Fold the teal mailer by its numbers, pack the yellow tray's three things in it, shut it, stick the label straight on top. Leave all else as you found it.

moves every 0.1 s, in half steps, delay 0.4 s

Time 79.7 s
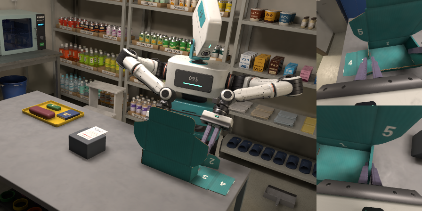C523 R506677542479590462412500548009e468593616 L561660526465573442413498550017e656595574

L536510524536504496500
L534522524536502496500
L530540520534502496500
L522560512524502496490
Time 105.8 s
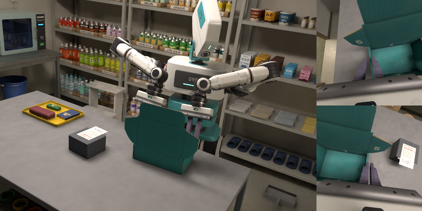C523 R488656555476590464409492540028e453582637 L550655530486590460411506544042e635580573

R407504569e451542605 L583474547508518514500
R407504569500500500500e461548607 L583474547508518512500
R407504569498500500500e468560610 L581472547508520512500
R407504569498502500500 L575474543508518512500
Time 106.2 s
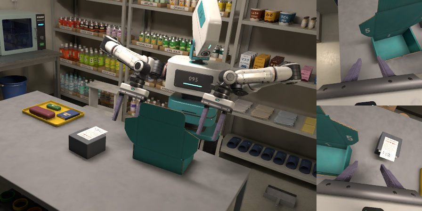C523 R470656568476589462409494541097e441586653 L565648538473590466416495554060e656584580

R407504567498502500500 L548486527506510508500
R405506567 L516496510502504502500
R403506569498502500500 L500500502
R405504569
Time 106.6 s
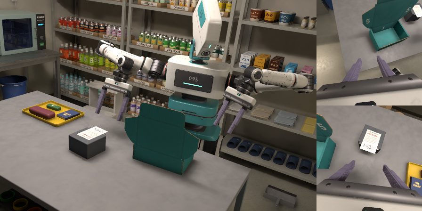C523 R448656586477589460409495541110e431602684 L585641550457587476427482566060e683601596

R407502569
R407502567498502500500e521566544
R405504567e523566540
R405504567498500500500
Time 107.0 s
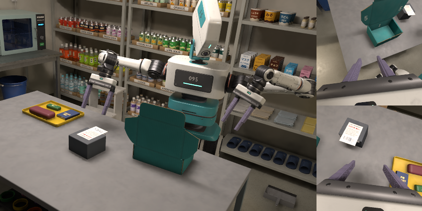C523 R430657599478588458409497541110e431617699 L589640552454586479430480568060e684603598

R407502567
R407504569498502502500
R405504569498502502500e510520510
R405502569e504512502
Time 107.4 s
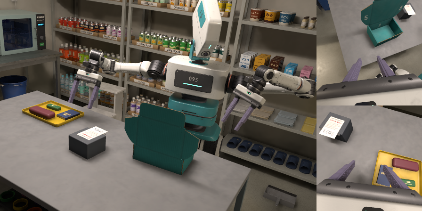C523 R407658616478587456409498542110e437634711 L589640552454586479430480568060e684603598

R407502567498502500500e498498498
R409504565e496492496
R421524555498500502500e498500496
R439542541
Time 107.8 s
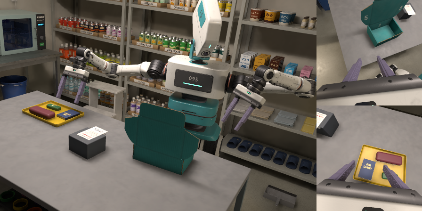C523 R386659631479587455409499542110e440638714 L589640552455587479430480568060e684603598

R466532524500502502500
R488510506
hold
hold
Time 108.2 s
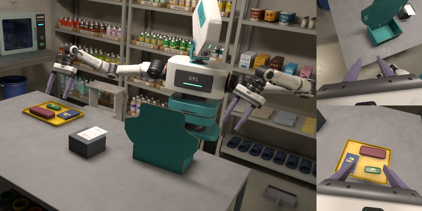C523 R369663645479586453409501542110e439638714 L589640552455586479430480568060e684603598

hold
hold
hold
hold
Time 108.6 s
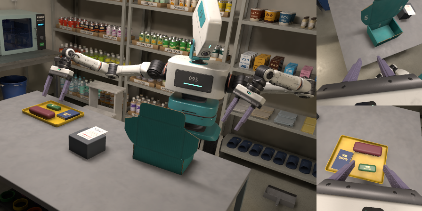C523 R366666647478586453409500542110e440638714 L589640552455587479430480568060e684603598

R500500502
R500498504 L502500500
L502498500
hold
L500500500
hold
